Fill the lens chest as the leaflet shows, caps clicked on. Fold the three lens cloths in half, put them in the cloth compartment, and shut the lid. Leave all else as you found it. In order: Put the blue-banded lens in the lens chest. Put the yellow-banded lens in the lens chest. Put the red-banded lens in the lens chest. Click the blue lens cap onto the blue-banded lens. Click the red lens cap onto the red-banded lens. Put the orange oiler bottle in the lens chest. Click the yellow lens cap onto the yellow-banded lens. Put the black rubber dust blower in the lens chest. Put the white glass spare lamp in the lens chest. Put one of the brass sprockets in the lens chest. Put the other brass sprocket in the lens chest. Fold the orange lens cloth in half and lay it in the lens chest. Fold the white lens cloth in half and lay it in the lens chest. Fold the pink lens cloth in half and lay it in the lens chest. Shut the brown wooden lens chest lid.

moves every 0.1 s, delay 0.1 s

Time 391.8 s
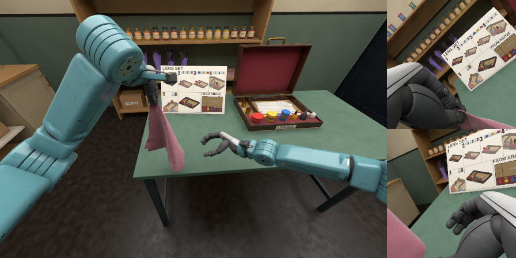C542 R515615349412547493492500600050t515515624i521579625m504580625e611570284 L473558348498598520508520402000t515459625i523452625m505453626e425565295 E495542

hold
hold
hold
hold
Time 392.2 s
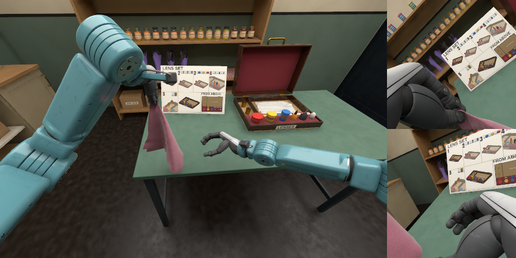C542 R515615349412547493492500600050t515515624i521579625m504580625e611570284 L473558348498598520508520402000t515459625i523452625m505453626e425565295 E495542

hold
hold
hold
hold
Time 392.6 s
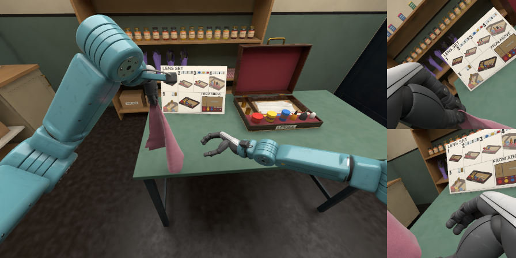C542 R515615349412547493492500600050t515515624i521579625m504580625e611570284 L473558348498598520508520402000t515459625i523452625m505453626e425565295 E495542

hold
hold
hold
hold
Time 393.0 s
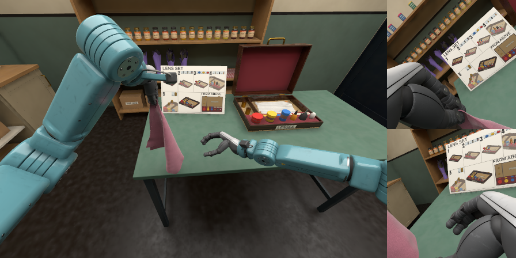C542 R515615349412547493492500600050t515515624i521579625m504580625e611570284 L473558348498598520508520402000t515459625i523452625m505453626e425565295 E495542

hold
hold
hold
L500500500500500501500
